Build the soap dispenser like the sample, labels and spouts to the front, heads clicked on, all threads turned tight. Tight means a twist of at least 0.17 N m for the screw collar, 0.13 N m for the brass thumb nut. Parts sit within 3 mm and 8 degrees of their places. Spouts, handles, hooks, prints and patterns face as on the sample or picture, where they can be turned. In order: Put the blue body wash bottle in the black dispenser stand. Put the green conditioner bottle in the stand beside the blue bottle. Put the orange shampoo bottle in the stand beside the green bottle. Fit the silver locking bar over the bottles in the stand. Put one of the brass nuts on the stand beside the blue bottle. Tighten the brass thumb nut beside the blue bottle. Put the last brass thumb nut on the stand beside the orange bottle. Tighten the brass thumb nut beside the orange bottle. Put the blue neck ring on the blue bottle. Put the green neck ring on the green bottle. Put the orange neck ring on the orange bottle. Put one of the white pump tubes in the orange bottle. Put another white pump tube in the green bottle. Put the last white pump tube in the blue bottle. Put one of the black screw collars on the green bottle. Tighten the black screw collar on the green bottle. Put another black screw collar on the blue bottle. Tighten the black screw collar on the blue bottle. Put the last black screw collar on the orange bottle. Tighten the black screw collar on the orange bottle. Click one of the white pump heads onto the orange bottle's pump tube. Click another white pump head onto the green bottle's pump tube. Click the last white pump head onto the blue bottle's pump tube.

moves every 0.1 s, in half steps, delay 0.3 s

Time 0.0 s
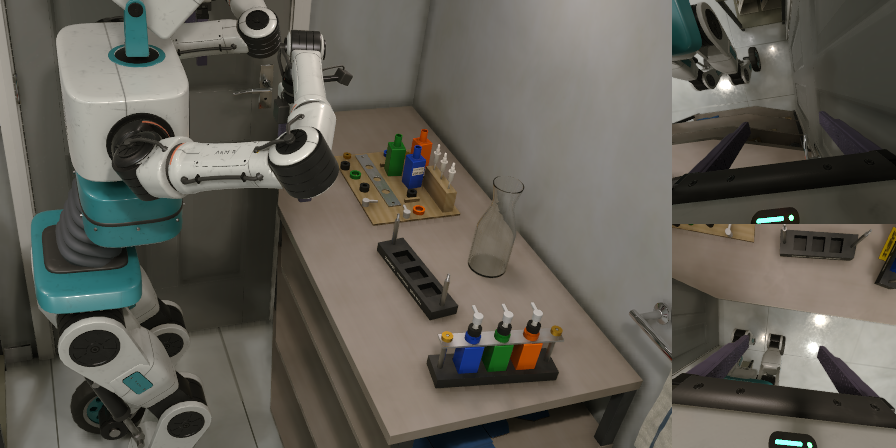C535 R500707575500600500533500406128e504651501 L434708709500600500467500594128e476668652

hold
B500500498
B501500493
B501500485
B502500477
B502500470
L503500499 B503500464
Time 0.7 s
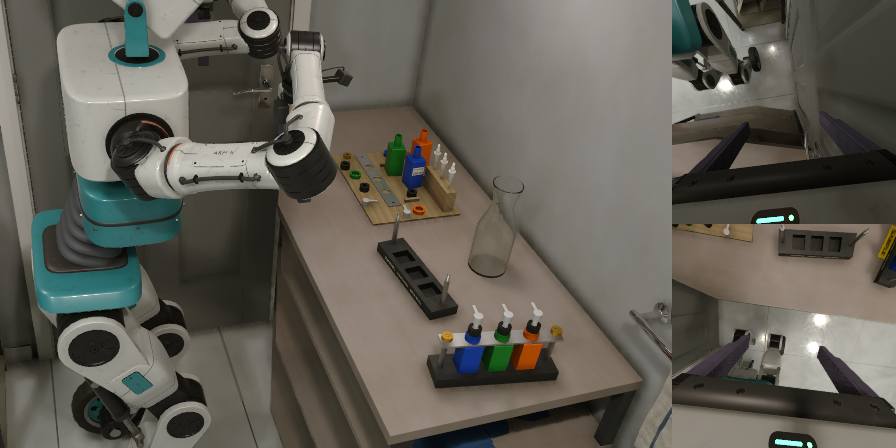C535 R500707572500600500530500405128e502651499 L439708708500600500470500595128e478668651

R501500498 B503500457
B504500451
B504500445
B504499440
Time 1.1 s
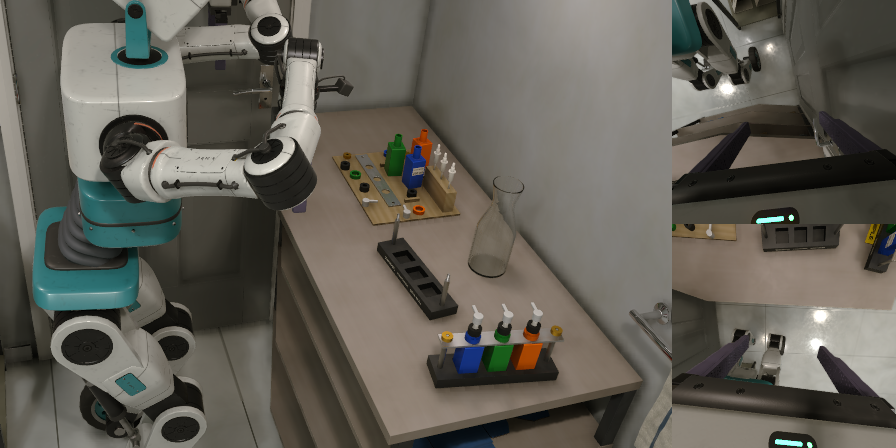C535 R499707563500600500520500402128e493651489 L452708704500600500480500598128e486668643

R498500499 B505499435
B505500431
B505500428
L500500500 B506500425
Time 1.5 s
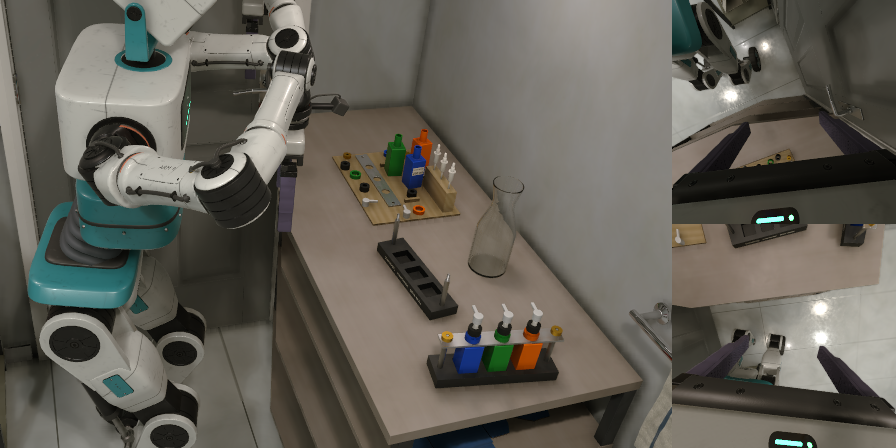C535 R494707545500600500499500400128e475652475 L478708693500600500501500600128e497668628

B506500422
B506499420
L500500500 B506499419
B506500418
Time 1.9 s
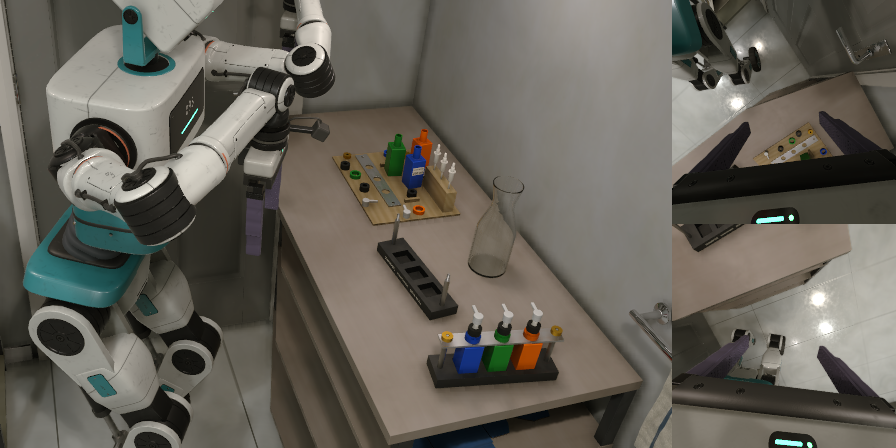C535 R485707526500600500476500403128e450652464 L504708674500600500524500597128e506668607

B506500419
R500500500 B506499420
B506499422
B506500424
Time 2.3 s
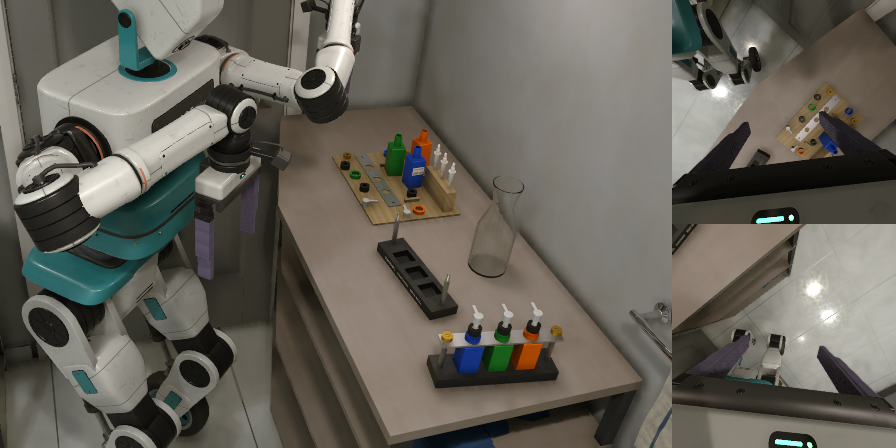C535 R469707510500600500452500412128e420652458 L525708648500600500548500588128e511668582

B505500427
B505500430
B505500434
B505500439
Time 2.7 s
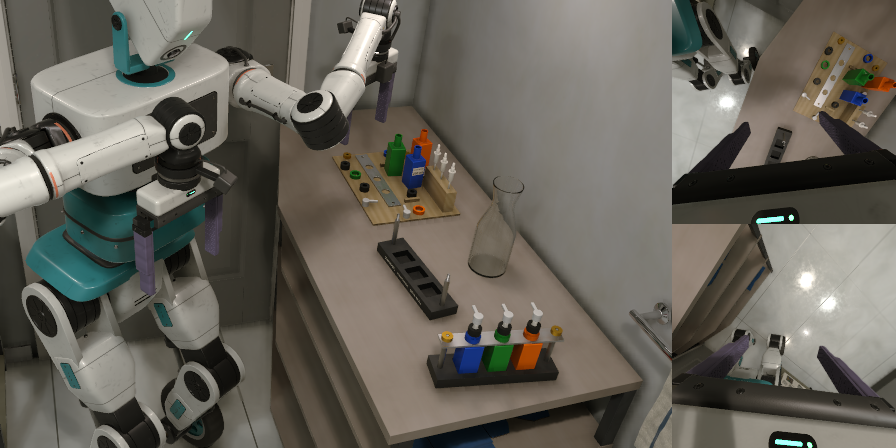C535 R454707499500600500435500424128e391652459 L537708623500600501565500576128e509668558

B504499445
B504499451
B503500457
R502500501 L501500503 B503500463
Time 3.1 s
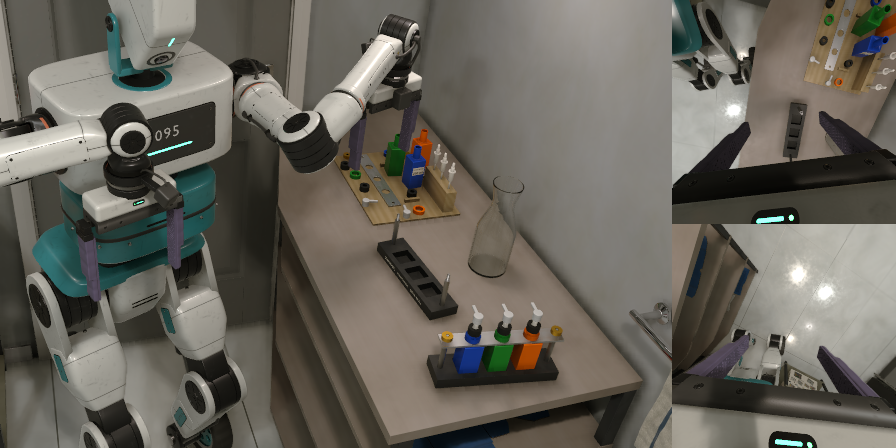C535 R437707492500600500421500439128e369652465 L544708595500600501579500561128e504668540

B502500469
B502500476
B501500484
R502500501 L499500502 B501500492
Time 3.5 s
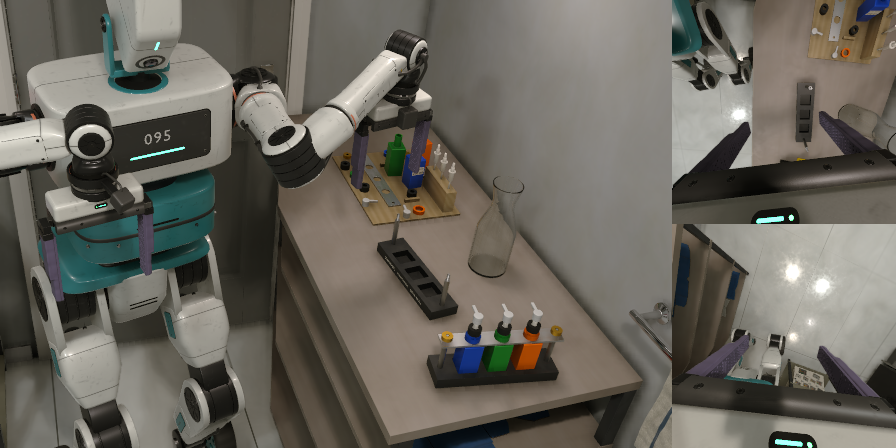C535 R428707490500600500414500448128e356652471 L545708581500600500586500552128e499668529

hold
hold
hold
hold
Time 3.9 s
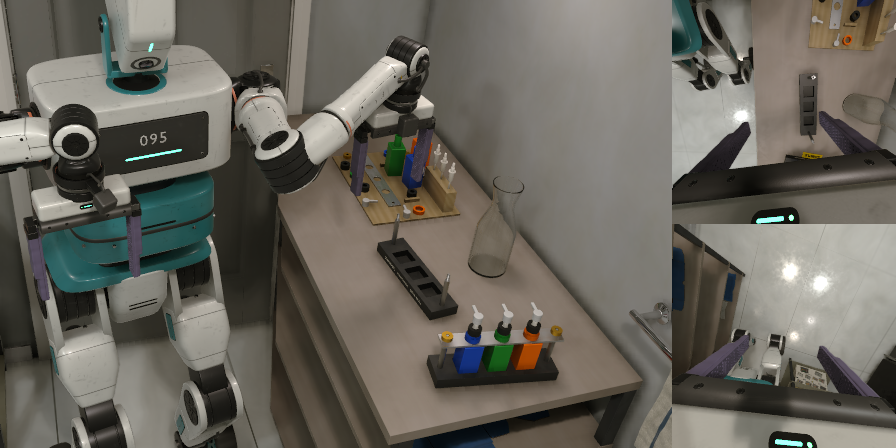C535 R426707489500600500413500450128e353651473 L545708578500600500587500550128e497668527

L504504514500494500460
L509508530500486500460
L516512554500476500460e545482517
L522516571500468500500e553466524
L524518580500466500460e557460530
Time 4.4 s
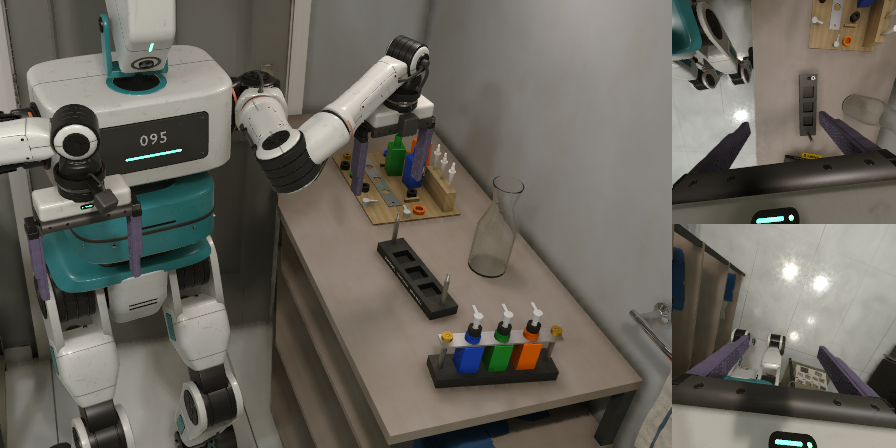C535 R426708489500600500413500450128e353651472 L546709580500600500585500553128e501667528

L525518582502464501460e563462538
L525520582503464499464e569478545
L527520583501464498500
L527518583501464498500
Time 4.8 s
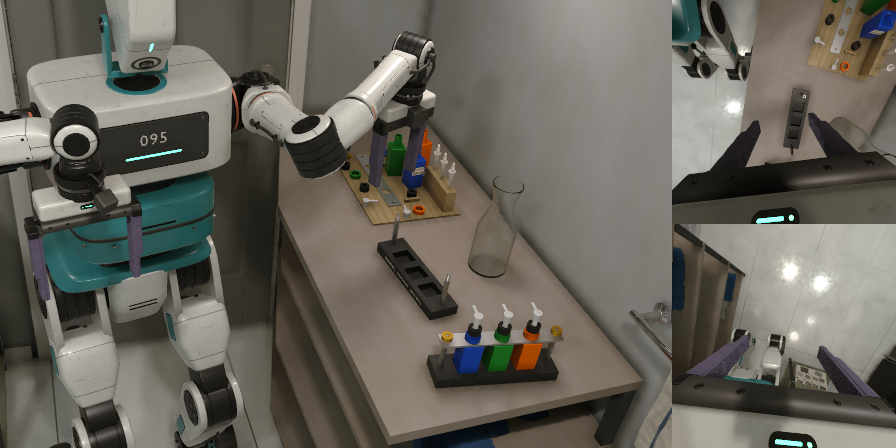C535 R426707489500600500413500450128e353651472 L551713598499600500567501574088e514659535

L525518582501464498500
L524518584502464501500
L525518582502464501500
L525520582501464498500
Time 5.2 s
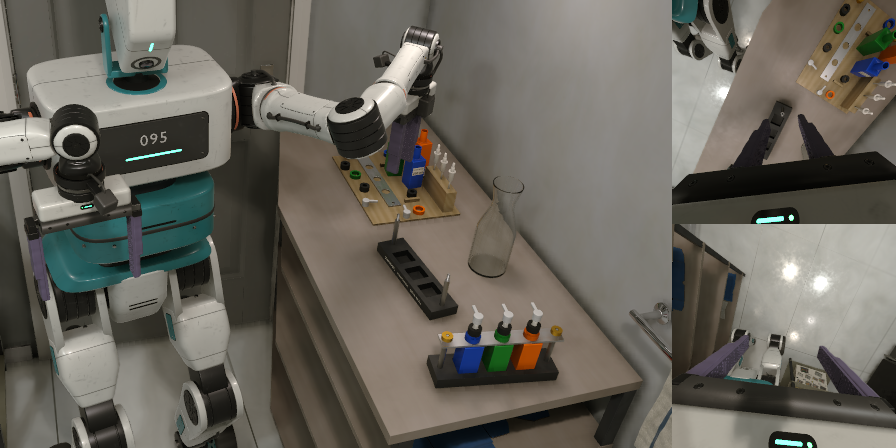C535 R426707489500600500413500450128e353651472 L557717617500600499544501590052e531658547

L525520582501464498500
L525518582503464499500
L525518582503464499500
L525518582500464500500
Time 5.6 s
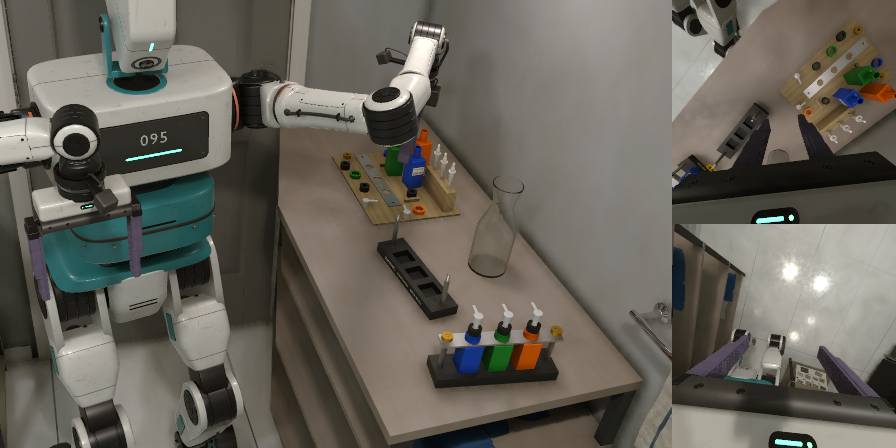C535 R426707489500600500413500450128e353651472 L561721633500600499521501598052e544660563

L525520582501464498500
L525520582503464499500
L525520582503464499500
L524524580501464498500
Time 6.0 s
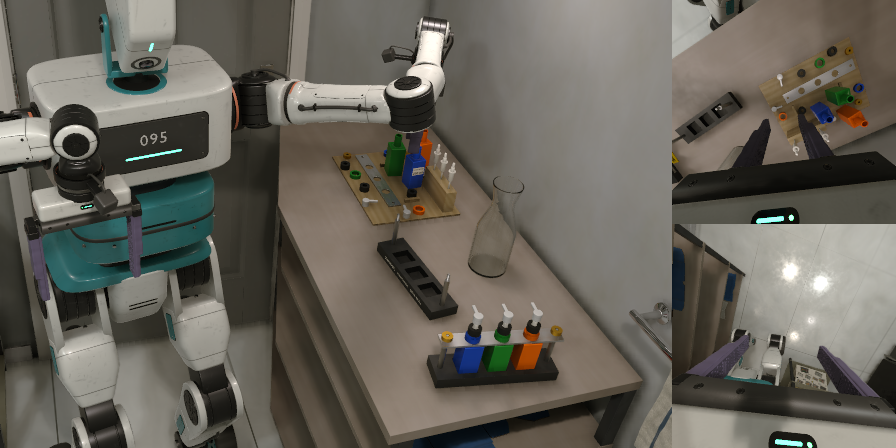C535 R426707489500600500413500450128e353651472 L567725652499600499493501600052e552662581

L524530573501466498500
L515538549501478498500
L507542523501490498500
L504532508
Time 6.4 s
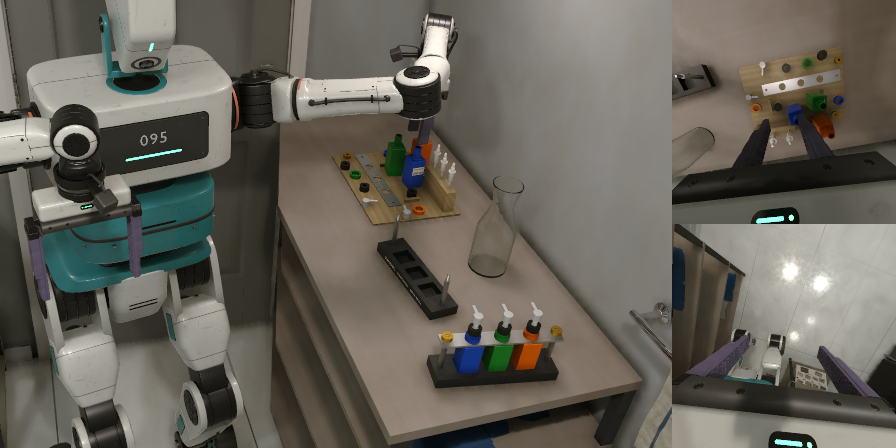C535 R426707489500600500413500450128e353651472 L572730670500600500465500594052e556666599

L502518501
L501508498
hold
hold
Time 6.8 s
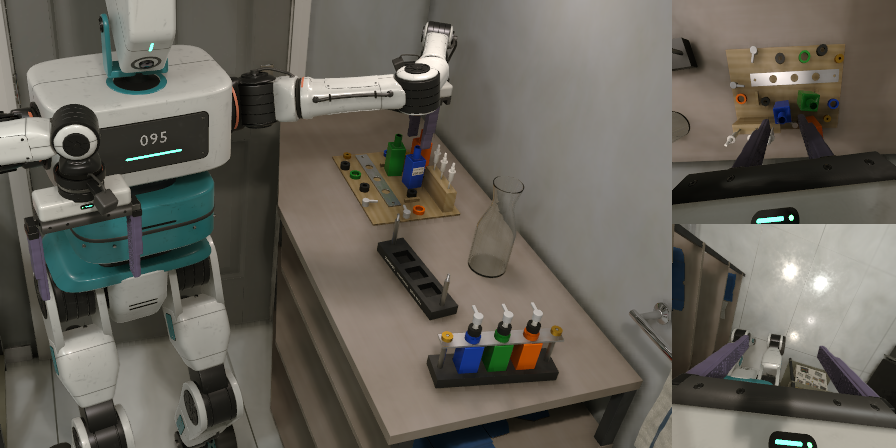C535 R426707489500600500413500450128e353651472 L574738675500600500458500591052e556668602

hold
hold
L500510500
L498522499
L499536497500502500500
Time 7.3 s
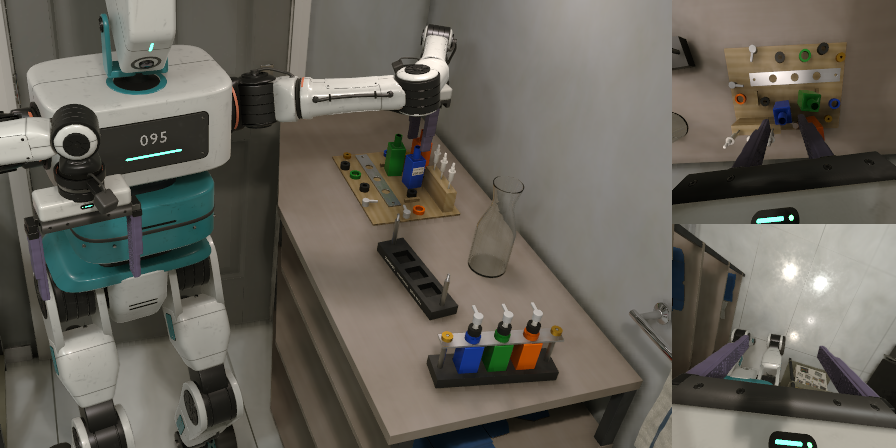C535 R426707489500600500413500450128e353651472 L574739675500600500458500591052e556668602

L501546496
L499550497501502503500
L499548497
L501536498
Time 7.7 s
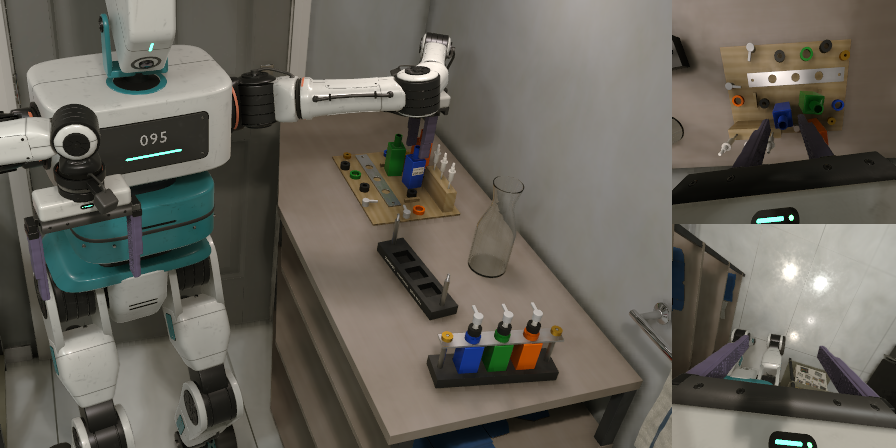C535 R426707489500600500413500450128e353651472 L574746674500600500459500591052e556669602

L500524500
L500512500
hold
L500500500
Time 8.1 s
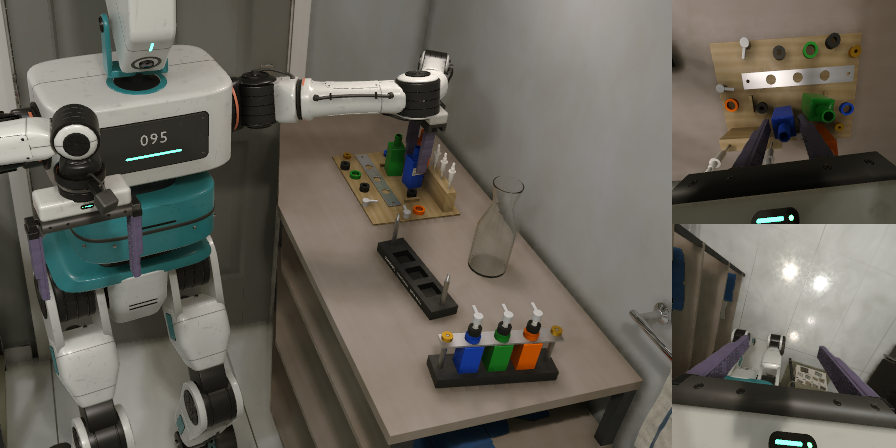C535 R426707489500600500413500450128e353651472 L574755674499600500460499592052e557671602

L500500500501500498483
hold
hold
hold
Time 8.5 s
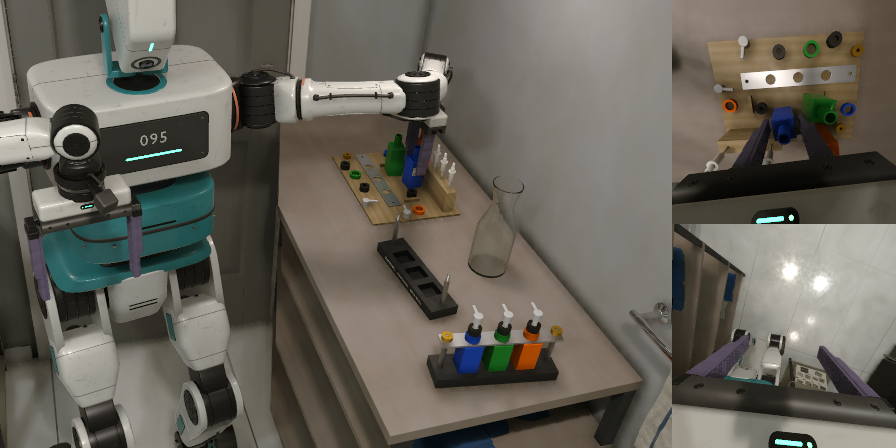C535 R426707489500600500413500450128e353651472 L574755674500600501460499592052e557671602

hold
L500500500500500500496
hold
hold
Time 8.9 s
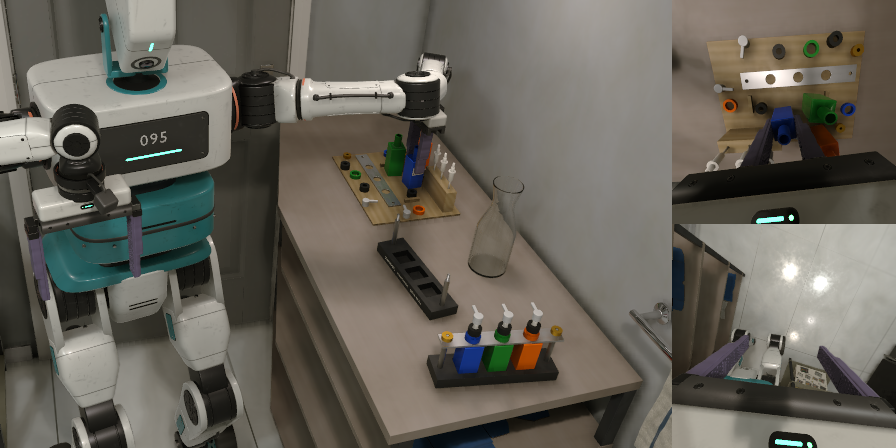C535 R426707489500600500413500450128e353651472 L574755674500600501460499592037e557671602

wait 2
L501484498
L501470492499504502500
L500464462499518502500
L499464428500530500500
L499474404500538500500
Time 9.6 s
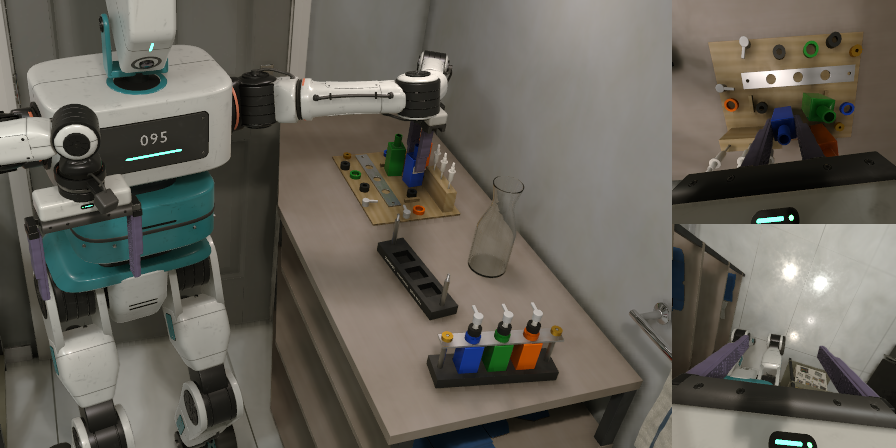C535 R426707489500600500413500450128e353651472 L574752673500600500461499592037e556670601

L500484394499544502500
L501490392497546501500
L501492392497546501500
L501490392497546501500
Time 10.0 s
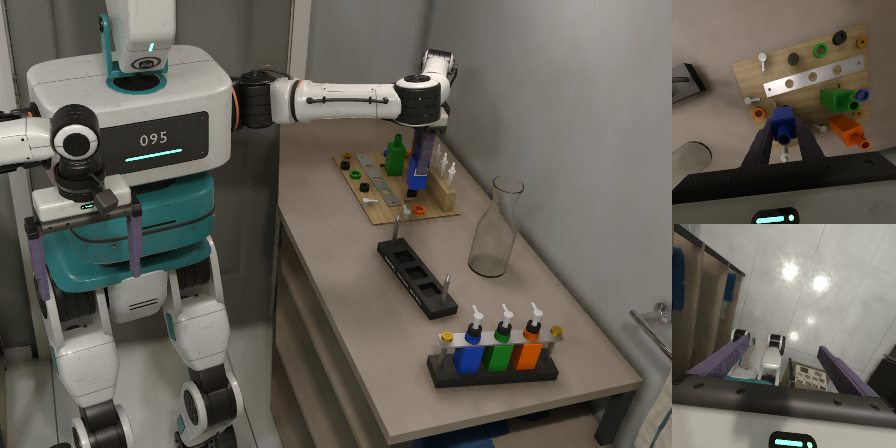C535 R426707489500600500413500450128e353651472 L574746651500600501493499600037e553665582

L501490392500546500500
L501490392500546500500
L501490392499544502500
L499490392497544501500
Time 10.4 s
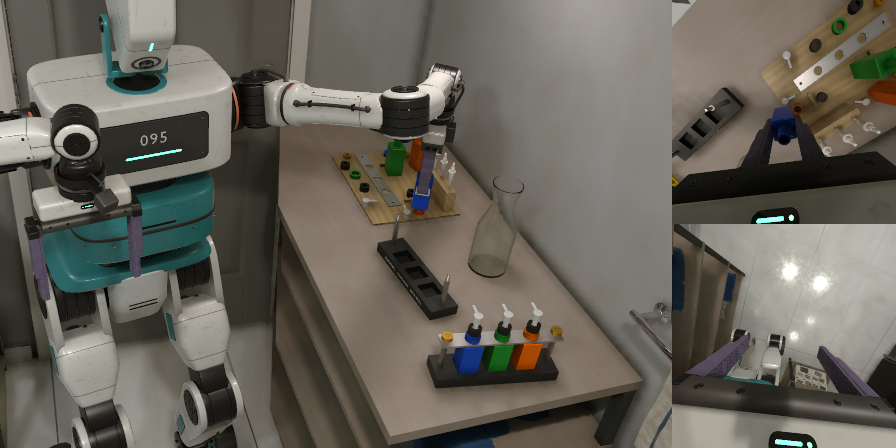C535 R426707489500600500413500450128e353651472 L574744627500600501528499596037e544662562

L501490392497546501500
L501490392499546502500
L501492391500546500500
L501490392498546499500
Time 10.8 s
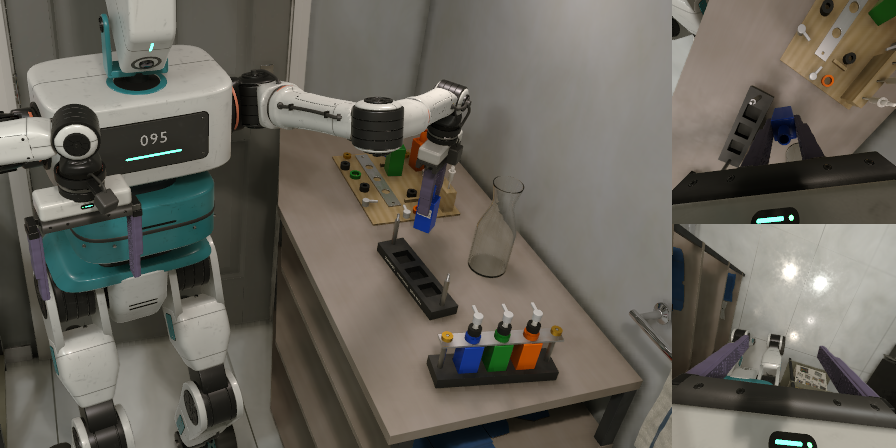C535 R426707489500600500413500450128e353651472 L574741606500600500556500583037e530660546

L500492394498544499500
L500502399497542501500
L500514411499538502500
L502526446500524500500
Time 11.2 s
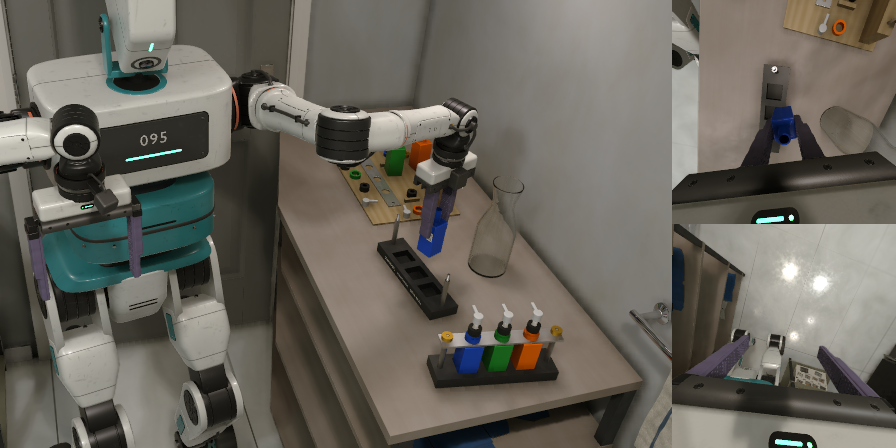C535 R426707489500600500413500450128e353651472 L575740582500600501581499558037e516659536

L501534479
L499530496
L502520501498500499500
hold
